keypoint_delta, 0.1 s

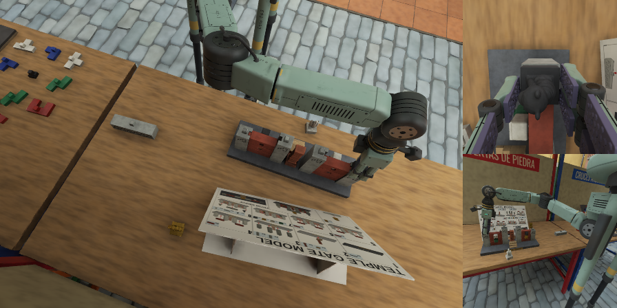R 385 618 211, 20 98 -7, -34 0 -94, 40. Base. Camera 761, 4 93 36, 100 -5 0

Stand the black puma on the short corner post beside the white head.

R500500500503500509497500491 B500500500
